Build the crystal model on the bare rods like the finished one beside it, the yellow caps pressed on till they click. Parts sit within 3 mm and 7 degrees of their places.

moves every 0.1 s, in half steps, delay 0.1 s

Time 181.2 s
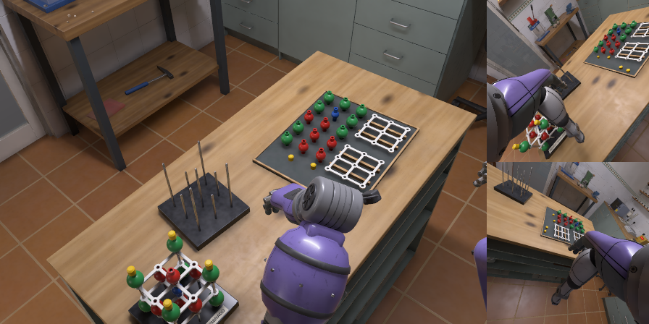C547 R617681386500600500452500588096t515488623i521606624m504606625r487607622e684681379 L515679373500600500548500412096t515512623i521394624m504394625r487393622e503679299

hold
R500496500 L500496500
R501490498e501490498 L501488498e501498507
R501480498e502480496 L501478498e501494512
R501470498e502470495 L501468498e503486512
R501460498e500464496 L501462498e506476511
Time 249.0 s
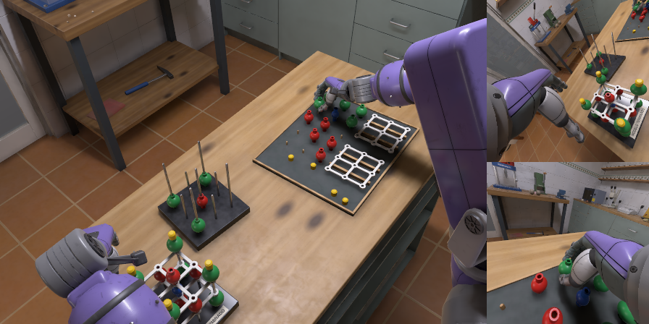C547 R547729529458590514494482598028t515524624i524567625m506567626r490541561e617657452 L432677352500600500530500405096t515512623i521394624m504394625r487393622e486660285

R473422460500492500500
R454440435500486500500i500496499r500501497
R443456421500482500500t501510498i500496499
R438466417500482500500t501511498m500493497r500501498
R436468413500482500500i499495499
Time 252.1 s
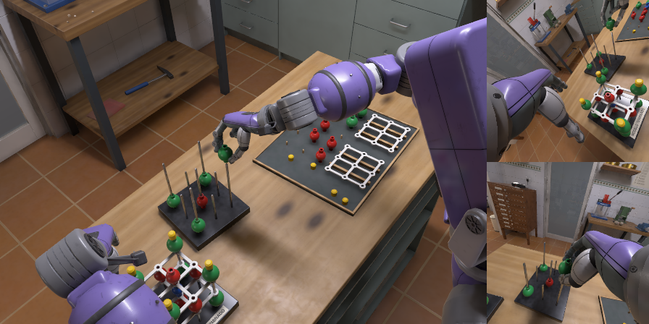C547 R478688433460590483433483573027t515524624i524566625m506566625r490543556e584650453 L432677352500600500530500405096t515512623i521394624m504394625r487393622e486660285

R500522500
R500530500
R500538500
R500554500
R500572500e494520499
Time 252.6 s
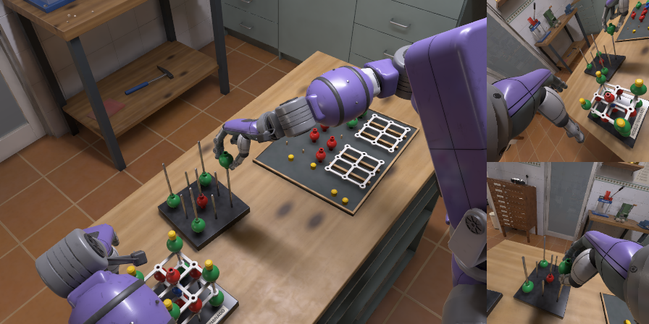C547 R478696433460590483433484573027t515524624i524566625m506567625r490543556e583653453 L432677352500600500530500405096t515512623i521394624m504394625r487393622e486660285

R501582498
R501582498
R500582500
R500584500
R501578498e487528494
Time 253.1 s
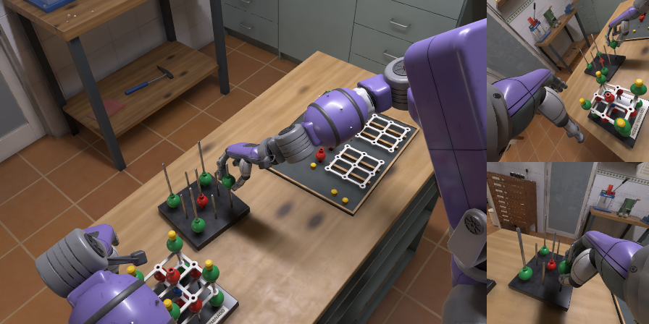C547 R478718433460590483433484573027t515524624i524566625m507567625r490543556e581661452 L432677352500600500530500405096t515512623i521394624m504394625r487393622e486660285

R503574499
R500556500
R500540500
R501520498
hold
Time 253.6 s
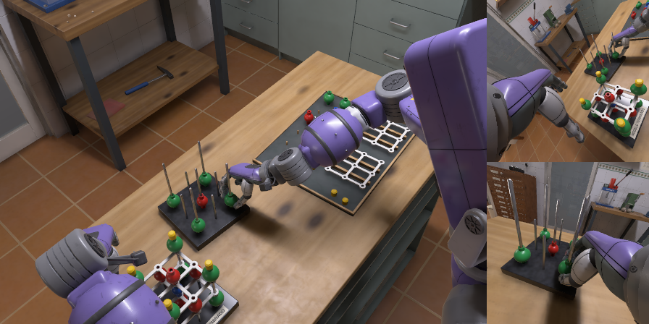C547 R478733433460590483433484573027t515524624i524567625m507567625r490543556e579667451 L432677352500600500530500405096t515512623i521394624m504394625r487393622e486660285

hold
hold
Rt500506499i500498499m500497499
Rt500499500i500499500m500499500
Ri500501500m500501500
Rt500498500i500501500m500501500
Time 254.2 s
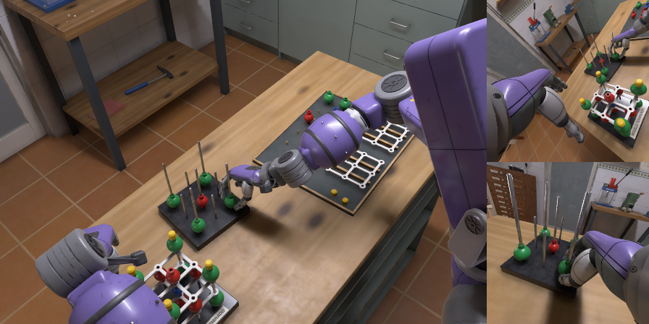C547 R478733433460590483433484573030t515523624i524568625m507569626r490543556e579667451 L432677352500600500530500405096t515512623i521394624m504394625r487393622e486660285

Rt500498500i500502500m500502500
Rt500497500i500503500m500502500
Rt500495500i500507500m500507499r500499504
Rr500498506
Rm500504500r500497507
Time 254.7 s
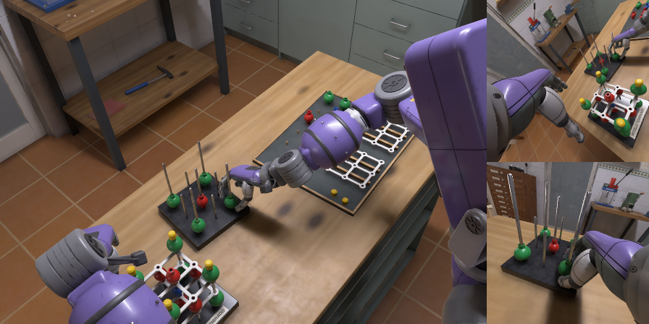C547 R478733433460590483433484573041t515519624i524575625m507575625r490542560e579667451 L432677352500600500530500405096t515512623i521394624m504394625r487393622e486660285

Rr500499505
Rr500500504
Rr500500502
hold
Rr500500501
hold
R500490500t500506500i500495500m500494500
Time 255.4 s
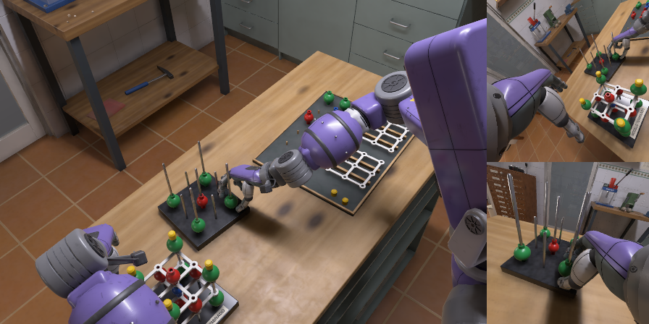C547 R478733433460590483433484573043t515518624i524576625m507576626r490540566e579667451 L432677352500600500530500405096t515512623i521394624m504394625r487393622e486660285

R500474500t500511500i500489500m500488500
R499450502t500512500i500488500m500488500
R500422500t500506499i499497500m500497499r500500499e510462507
R500402500t500499500i499499500m500498500r501500500e512452508
R500392500t500499500i500499500m500498500
